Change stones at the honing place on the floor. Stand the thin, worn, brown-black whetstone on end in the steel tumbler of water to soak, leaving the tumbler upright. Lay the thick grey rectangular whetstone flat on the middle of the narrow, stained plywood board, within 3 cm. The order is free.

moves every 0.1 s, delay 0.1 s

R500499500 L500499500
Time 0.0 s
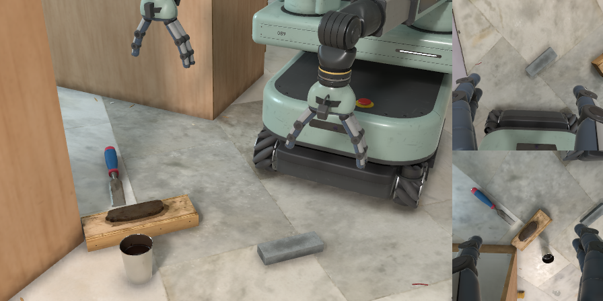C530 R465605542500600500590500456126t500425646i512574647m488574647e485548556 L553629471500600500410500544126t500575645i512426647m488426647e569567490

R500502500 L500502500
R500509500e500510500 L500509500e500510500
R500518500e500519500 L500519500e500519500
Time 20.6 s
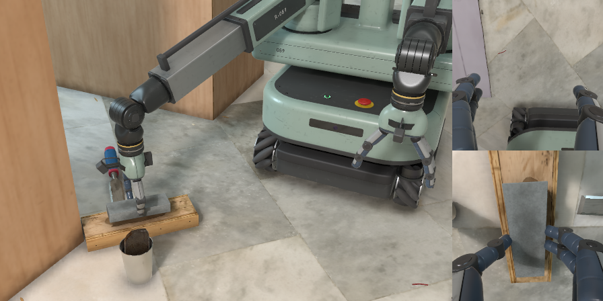C530 R449687506501600502464499593044t500470645i512531646m488531646e466618521 L589641472500600500410500544126t500575645i512426647m488426647e600579494

R500506500t500506499i500495499m500495499
R500501500t500499500i500501500m500501500
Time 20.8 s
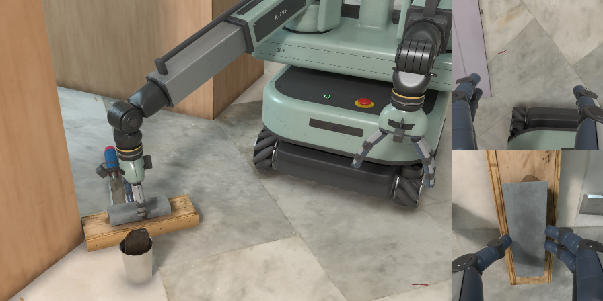C530 R449689506503600503464498593044t500470645i512531646m488531646e465620520 L589641472500600500410500544126t500575645i512426647m488426647e600579494

R500497500t500497500i500503500m500503500
Rt500496500i500505500m500505500
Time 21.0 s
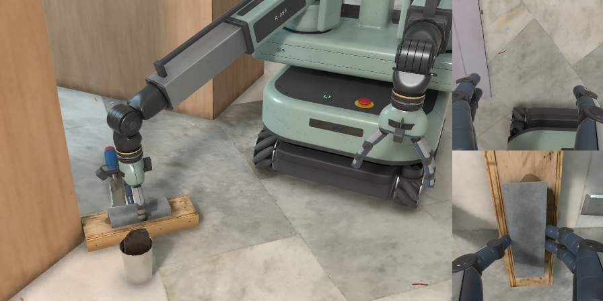C530 R449690506503600503464498593046t500468645i512532647m488532646e465620520 L589641472500600500410500544126t500575645i512426647m488426647e600579494

Rt500485500i500515500m500515500
Ri500512500m500512500
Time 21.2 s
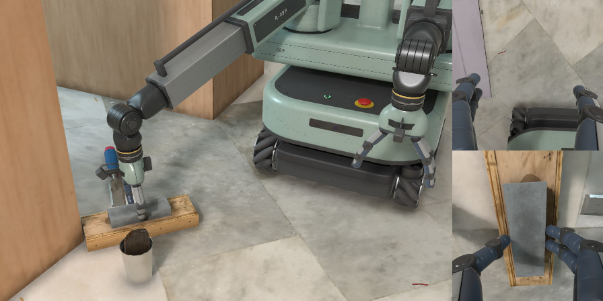C530 R449689506503600503464498593050t500466645i512534647m488534646e465620520 L589641472500600500410500544126t500575645i512426647m488426647e600579494

Rt500491500i500508500m500508500
Rm500502500
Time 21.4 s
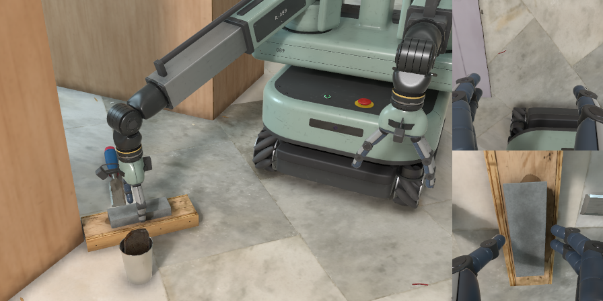C530 R449689506503600503464498593069t500456646i512543647m488543647e465620520 L589641472500600500410500544126t500575645i512426647m488426647e600579494

R500494500t500497500i500503500m500503500
R500486500
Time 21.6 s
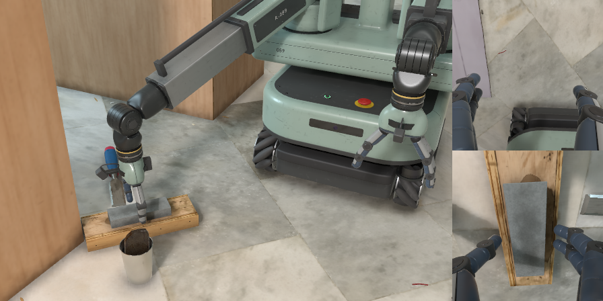C530 R449689506503600503464498593074t500454646i512545647m488545647e465620520 L589641472500600500410500544126t500575645i512426647m488426647e600579494

R500475501
R502465502
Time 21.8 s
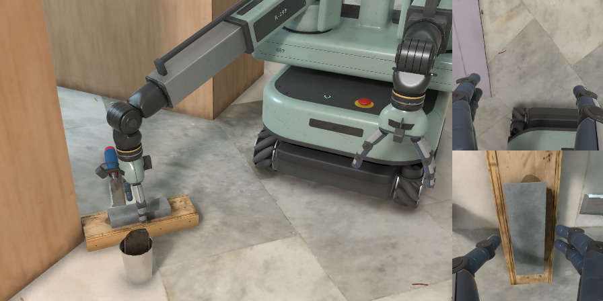C530 R449688506503600503464498593077t500452646i512547647m488547647e465619520 L589641472500600500410500544126t500575645i512426647m488426647e600579494

R506458505
R511453510
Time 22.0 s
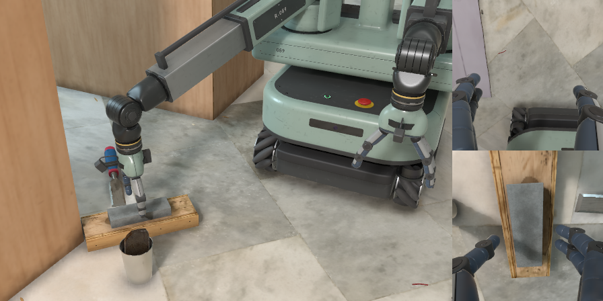C530 R449683506503600503464498593079t500451646i512547647m488547647e465614520 L589641472500600500410500544126t500575645i512426647m488426647e600579494

R516452515
R519452518
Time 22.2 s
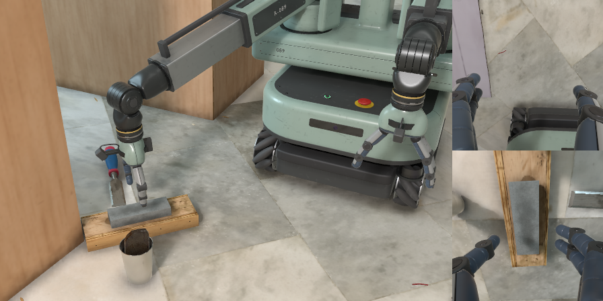C530 R451675507503600503464498593079t500451646i512547647m488547647e467608522 L589641472500600500410500544126t500575645i512426647m488426647e600579494

R518457517
R515464515
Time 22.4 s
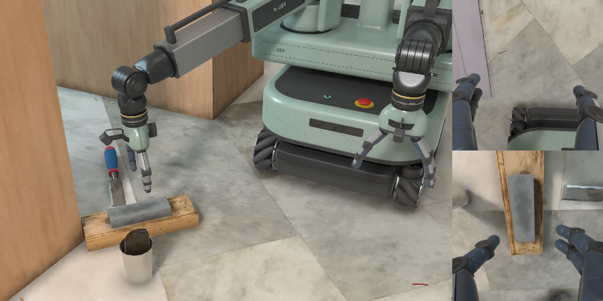C530 R454667510503600503464498593079t500451646i512547647m488547647e470600525 L589641472500600500410500544126t500575645i512426647m488426647e600579494

R511476510
R506486505
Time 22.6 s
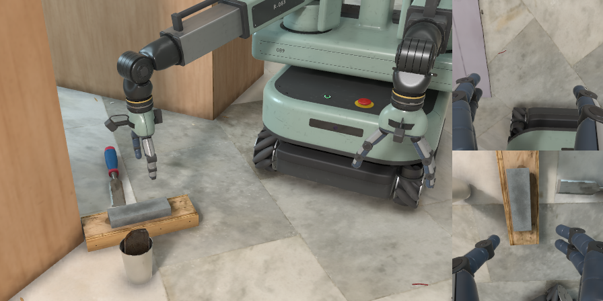C530 R457660513503600503464498593079t500451646i512547647m488547647e473595528 L589641472500600500410500544126t500575645i512426647m488426647e600579494

hold
hold
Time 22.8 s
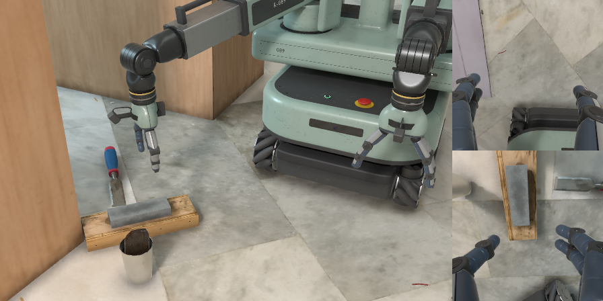C530 R458657514503600503464498593079t500451646i512547647m488547647e475592529 L589641472500600500410500544126t500575645i512426647m488426647e600579494

hold
hold
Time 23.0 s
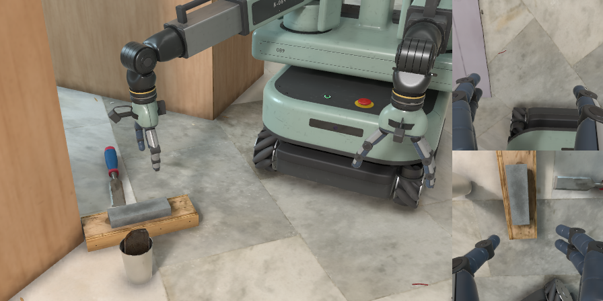C530 R459657514503600503464498593079t500451646i512547647m488547647e475592529 L589641472500600500410500544126t500575645i512426647m488426647e600579494

hold
hold
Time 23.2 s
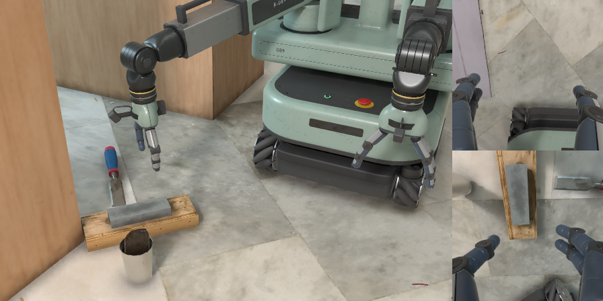C530 R458657514503600503464498593079t500451646i512547647m488547647e475592529 L589641472500600500410500544126t500575645i512426647m488426647e600579494

hold
hold
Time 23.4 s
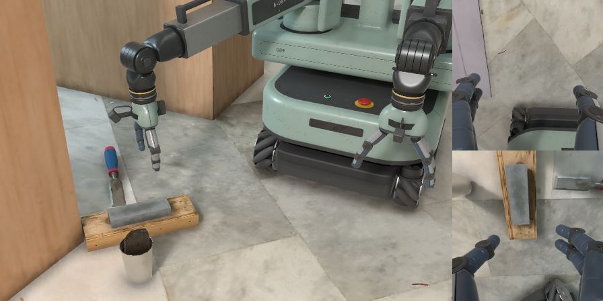C530 R458657514503600503464498593079t500451646i512547647m488547647e475592529 L589641472500600500410500544126t500575645i512426647m488426647e600579494

hold
hold
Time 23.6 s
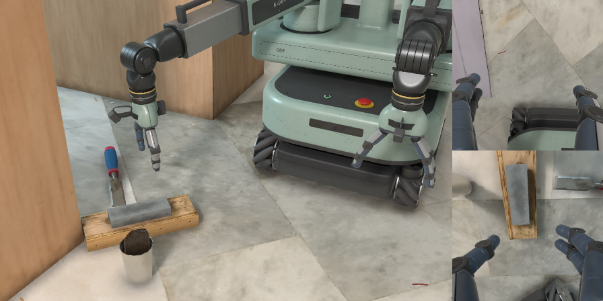C530 R458657514503600503464498593079t500451646i512547647m488547647e475592529 L589641472500600500410500544126t500575645i512426647m488426647e600579494

done
